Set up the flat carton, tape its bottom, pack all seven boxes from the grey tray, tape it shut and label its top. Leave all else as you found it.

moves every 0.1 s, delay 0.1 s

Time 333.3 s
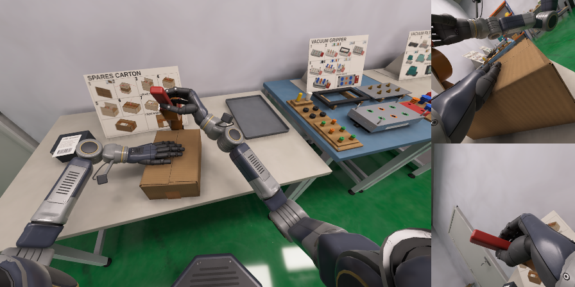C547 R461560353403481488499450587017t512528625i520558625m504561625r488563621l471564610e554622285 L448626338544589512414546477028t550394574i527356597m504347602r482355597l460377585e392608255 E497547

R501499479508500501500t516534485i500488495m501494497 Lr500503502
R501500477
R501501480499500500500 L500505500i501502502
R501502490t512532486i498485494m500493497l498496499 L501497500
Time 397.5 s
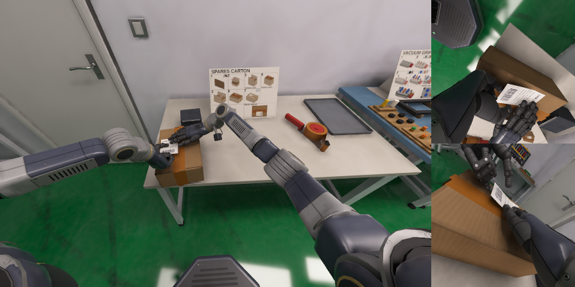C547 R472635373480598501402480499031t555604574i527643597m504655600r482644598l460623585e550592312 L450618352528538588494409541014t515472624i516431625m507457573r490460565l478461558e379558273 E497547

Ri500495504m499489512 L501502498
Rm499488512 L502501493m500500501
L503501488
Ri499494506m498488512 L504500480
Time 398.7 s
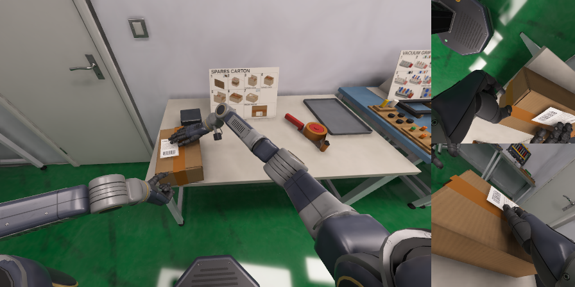C547 R472635373481598501402481499030t555604574i526642598m504654601r482644599l460623585e550592313 L455626321528538588494409541015t515473624i515430625m506457574r490460566l478461559e374564259 E497547

L499527509i500503500
R504510494i500497503m498486514 L499514511
R505510489i500498503m498485514r501499501e508502499 L499504510
R506509482 L499499506
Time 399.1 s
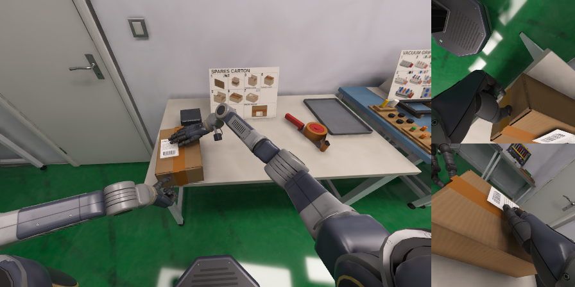C547 R472635372480598501402480499030t555604574i525643598m502655601r482644598l460623585e550592312 L454636325528538588494409542012t515472624i515433625m506457574r490460566l478461559e375572260 E497547

R507509475i503498503 L499499504
R507510471m503485514 Lt502503501
R507510469m505485514 Lt502504502
R507510469i504496504m507486514r501500500 Lt502505502
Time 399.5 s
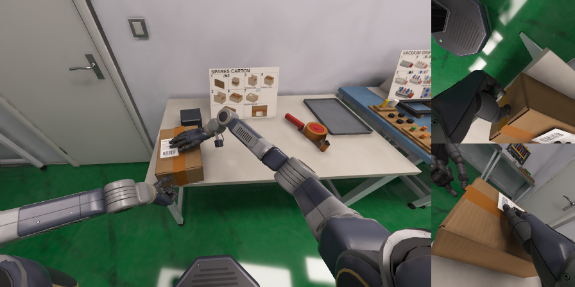C547 R474635363481598501402481501030t555604574i525644596m495653602r483644598l460623585e558598309 L454636325528538588494409542010t514470623i515433625m506457574r490460566l478461559e375571261 E497547

R506510469i504497503m509486513r500501500
R506510470i503497503m511486514 Lt503506501
R506508472i503498501m511486514e510505494 Lt503507501
R504500479i503499500m512487513e507497500
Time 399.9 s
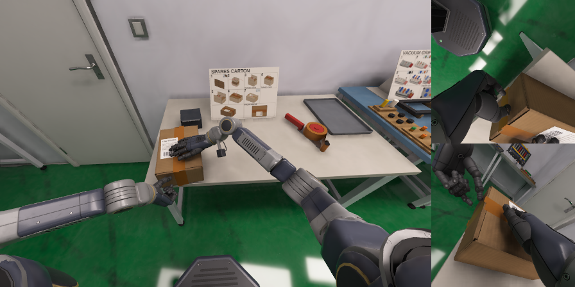C547 R476634352481598501402480502029t555604574i526642599m497652602r483645598l460623585e565604303 L454636325528538588494409542010t514470624i515433625m506457574r490460566l478461559e375571261 E497547

R503490487i503499500m511487513e502491506 Lt503508502
R504483495i502500498m511488511r500500499e500487510 L500500504t503508502
R506480500i499503496m508492506e502486510 L499499506t504508502
R511482502i498504495m504500500 L500498506t502507501
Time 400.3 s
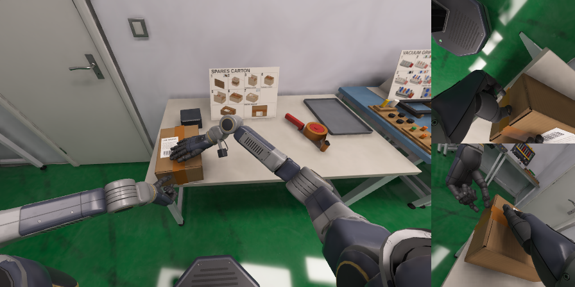C547 R477629348484599500401484500021t555604574i529638603m509641614r483644599l460623585e568603303 L454636326528539588494409542013t516473625i515433625m506457574r490460566l478461559e376572261 E497547

R516485502m496511490r500499500 L500498507
R518488502m493512489r500499500 L500499508t500504500
R519489503i500504496m494508492r499503496 L499499509t499503500
R519489504m497504496r499505494 L499500508t499502500
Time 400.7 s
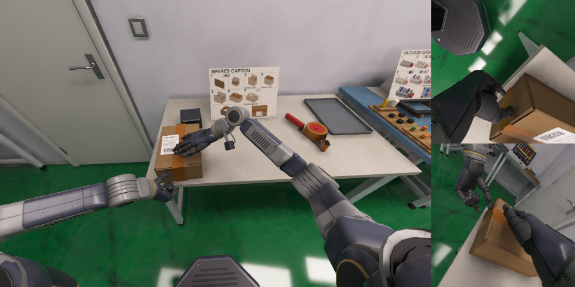C547 R484623349486599500401486499027t555604574i527640602m506651605r483639604l460623585e571600305 L454636329528539588494409542016t517476625i515433625m506457574r490460566l478461559e376570262 E497547

R522488504m499502498 L500500505t499502500
R532486506i500503496 L502500493t499501500
R545483508i500502497e522492496 L504498482t499500500
R551483509e524491494 L504488478t499498500
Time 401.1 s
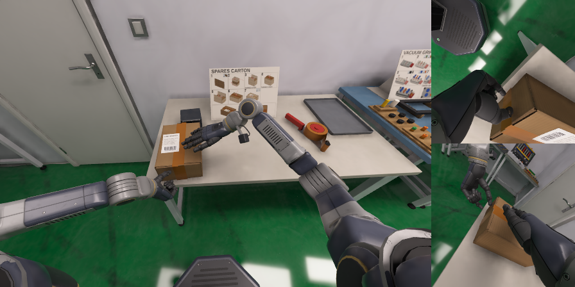C547 R496617352486599500401486499029t555604574i527642599m504653602r483642601l460623585e576598303 L454636329528539588494409542017t516476625i515433625m506457574r490460566l478461559e376570263 E497547

R552485509e521492494 L503477480t499497500
R552487509r500499500e520492494 L503469483
R549488509r500503496e518491495 L503467486
R531493505 L502478491t500499500
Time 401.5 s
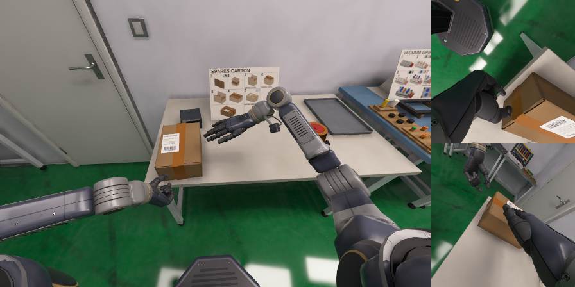C547 R518611356486599500401486499029t555604574i527641600m504653602r483640603l460623585e586595300 L455625321528539588494409542014t515474625i515433625m506457574r490460566l478461559e374565259 E497547

R510497501
hold
R499500499
R500500499
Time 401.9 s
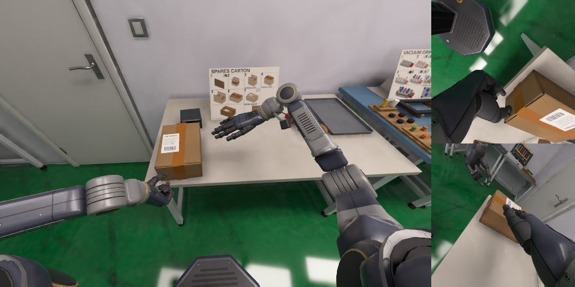C547 R523610357486599500401486499029t555604574i527641600m504653602r483642601l460623585e589594299 L455622320528539588494409542013t515473625i515433625m506457574r490460566l478461559e374561258 E497547

hold
hold
L501500499
hold
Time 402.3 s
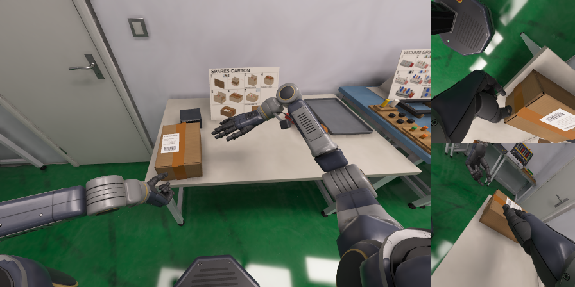C547 R523610357486599500401486499029t555604574i527641600m504653602r483642601l460623585e589593300 L455622320528539588494409542013t515473625i515433625m506457574r490460566l478461559e374561258 E497547

hold
R481504507
R461509515500501500500
R453511519500502500500
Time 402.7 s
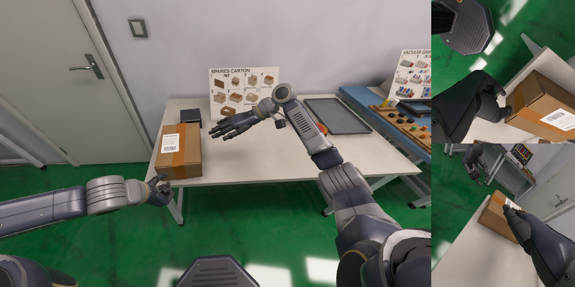C547 R517611360486599500401486499029t555604574i527641600m504653602r483642601l460623585e586593301 L455622320528539588494409542013t515473625i515433625m506457574r490460566l478461559e373562259 E497547

R453510519e470491518
R454509518501502500500e468489518
R455509518e465490516 L501499498
R454510518501502501500e461489516
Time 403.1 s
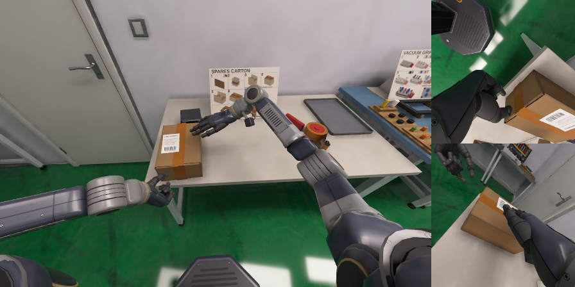C547 R497616368486599499401486501029t555604574i527641600m504654602r483642601l460623585e573590309 L455622319528539588494409542013t515473625i515433625m506457574r490460566l478461559e374562258 E497547

R454511518501502501500
R458519515
R464527510r500499500
R476528505r500503496
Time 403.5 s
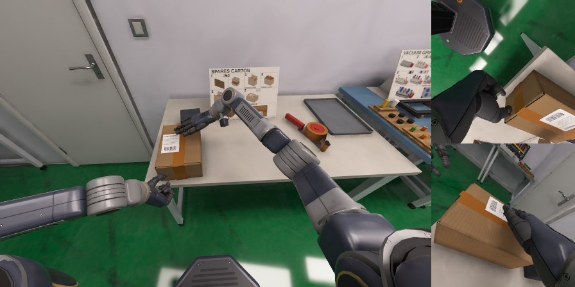C547 R479624375486599499401486503029t555604574i527641600m504654602r483642601l460623585e556585314 L455622319528539588494409542013t515473625i515433625m506457574r490460566l478461559e374562258 E497547

R487524502
R496521501
R500519500
R501519499
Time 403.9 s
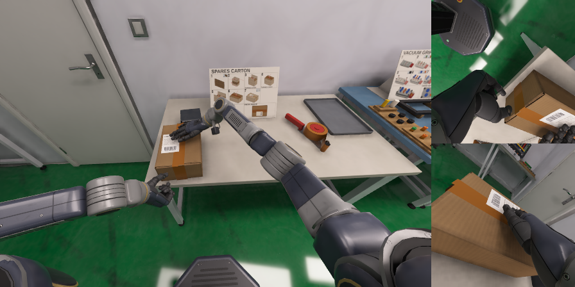C547 R473633377485599500401485503030t555604574i527642599m505655600r483643600l460623585e547587314 L455622319528539588494409542013t515473625i515433625m506457574r490460566l478461559e374562258 E497547

R502523498m499499501r499502497
R501521498
Ri499500500m499496505
Ri500499501r499496503
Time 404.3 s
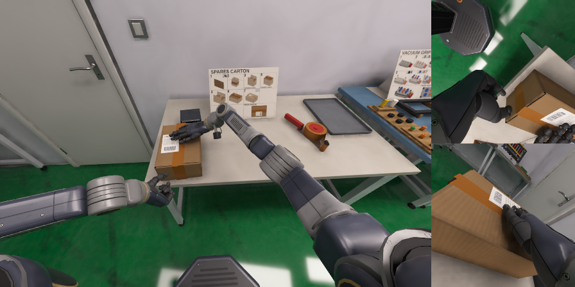C547 R472637378479598502402479503034t555604574i527646594m505658596r483647595l460623585e546589314 L455622320528539588494409542013t515473625i515433625m506457574r490460566l478461559e373562259 E497547

Ri499498502m499494507r498496503
Ri499497502r498496503
Ri499497503m498493508r498497501
R501511497i499497502r498498500
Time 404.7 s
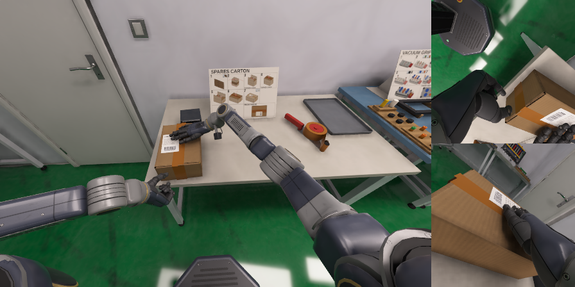C547 R472637378478598502402478503033t555604574i527646594m505658596r483647596l460623585e546590314 L455622320528539588494409542013t515473625i515433625m506457574r490460566l478461559e373562259 E497547

R501499498i500497502m498493508
R502486498i500498501m499493509r498498501
R506476498i501499500m499493509r499499501e507485507
R513469497i501502496m500492509r501500501
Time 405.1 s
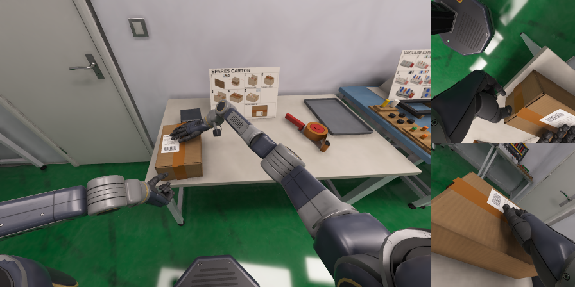C547 R473633377483598501402483503029t555604574i526642599m503653603r481645595l460623585e547588313 L455622320528539588494409542013t515473625i515433625m506457574r490460566l478461559e374562258 E497547

R526467494i501503496m501500500
R538469492i500503497m501503496r501500502
R545475493i500501498m501505494
R547479493i500502497
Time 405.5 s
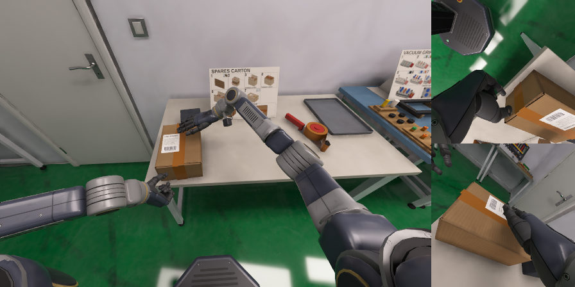C547 R485620375485599501401485503029t555604574i527644597m504651604r482645597l460623585e558586314 L455622319528539588494409542013t515473625i515433625m506457574r490460566l478461559e374561258 E497547

R548483493i500499500e533499493
R549485493
R550486494i500499501
R546488494
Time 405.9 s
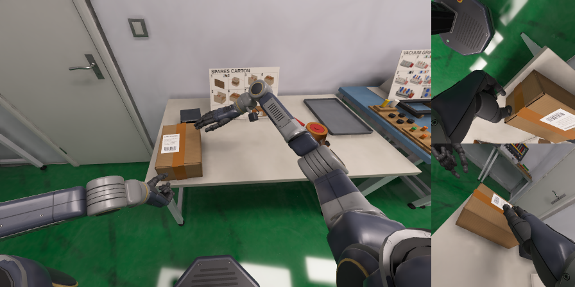C547 R506613372486599501401486503029t555604574i527643597m505653602r482645598l460623585e573587310 L455622319528539588494409542013t515473625i515433625m506457574r490460566l478461559e374562258 E497547

R528492496
R510497497
hold
hold
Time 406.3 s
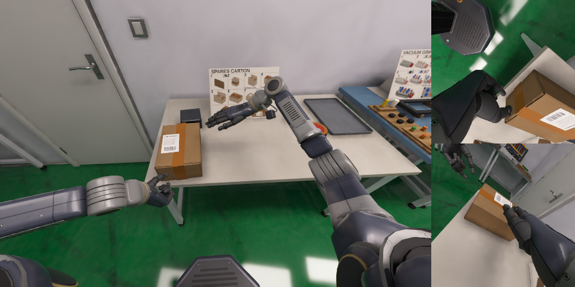C547 R516610371485599501401485503030t555604574i527643597m505653602r482645598l460623585e580588308 L455622319528539588494409542013t515473625i515433625m506457574r490460566l478461559e374562258 E497547

R479506493
R460511487e487508502
R451513484e484508503
R452513484e482508503
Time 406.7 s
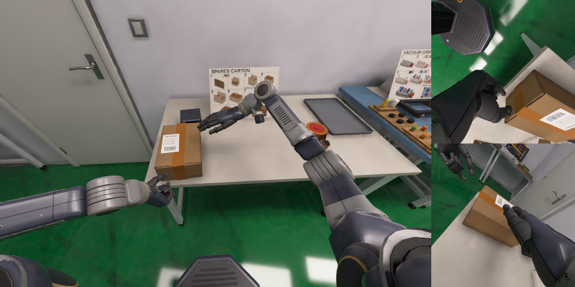C547 R505613368486599500401486503030t555604574i527643597m505653602r482645598l460623585e577589308 L455622319528539588494409542013t515473625i515433625m506457574r490460566l478461559e374562258 E497547

R452514484
R454515484
R458521484
R464527485
